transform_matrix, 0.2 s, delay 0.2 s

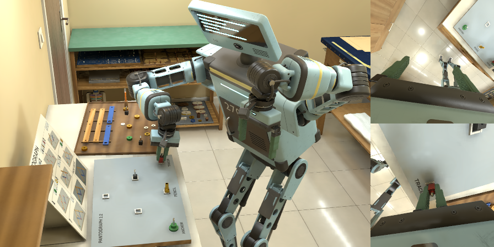R 413 -129 50, 6 -19 -98, 87 -46 14, 15. L 452 418 389, 0 0 -100, 0 -100 0, 110. Base. Camera 1302 1205 1067, -53 -70 -47, -80 60 1
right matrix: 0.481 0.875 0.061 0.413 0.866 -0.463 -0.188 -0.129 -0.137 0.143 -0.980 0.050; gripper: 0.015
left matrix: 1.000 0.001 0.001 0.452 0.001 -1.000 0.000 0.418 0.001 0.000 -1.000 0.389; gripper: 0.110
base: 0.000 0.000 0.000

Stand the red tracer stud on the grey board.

right matrix: 0.479 0.877 0.042 0.409 0.872 -0.469 -0.142 -0.126 -0.104 0.105 -0.989 0.048; gripper: 0.008
